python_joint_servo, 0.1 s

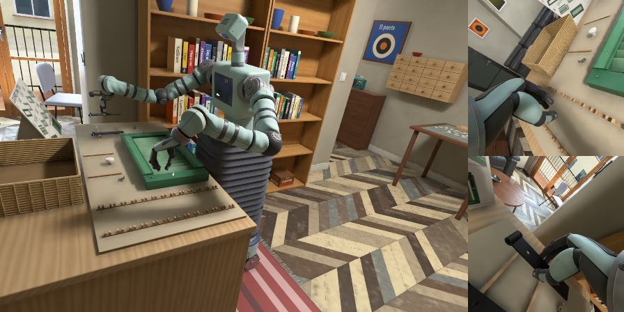R joints 54 24 -4 63 44 -143 141, 594 -383 108, -1 1 -100, 0 -100 -1, 21, tips 14 22 104, 20 55 105, 5 55 105. L joints 27 62 -2 97 93 -87 21, 521 400 163, -1 0 -100, -94 34 1, 12, tips 12 -27 104, 20 -51 105, 6 -52 105. Torso joints 255. Base. Camera 786 1204 600, -51 -76 -40, -85 50 13
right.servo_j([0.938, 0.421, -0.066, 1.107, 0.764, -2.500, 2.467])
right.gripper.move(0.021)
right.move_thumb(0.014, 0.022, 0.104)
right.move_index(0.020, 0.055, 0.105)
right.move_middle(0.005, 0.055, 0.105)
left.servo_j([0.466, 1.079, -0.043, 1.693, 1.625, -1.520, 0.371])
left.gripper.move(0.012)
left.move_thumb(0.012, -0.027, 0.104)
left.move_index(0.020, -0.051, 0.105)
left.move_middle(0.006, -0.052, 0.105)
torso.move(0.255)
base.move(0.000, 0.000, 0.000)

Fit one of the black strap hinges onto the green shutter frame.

right.servo_j([0.934, 0.415, -0.059, 1.120, 0.764, -2.517, 2.474])
right.gripper.move(0.006)
right.move_thumb(0.015, 0.040, 0.099)
right.move_index(0.019, 0.047, 0.102)
right.move_middle(0.005, 0.044, 0.101)
left.servo_j([0.459, 1.081, -0.036, 1.695, 1.628, -1.517, 0.367])
left.move_thumb(0.013, -0.027, 0.104)
base.move(-0.003, 0.005, 0.000)
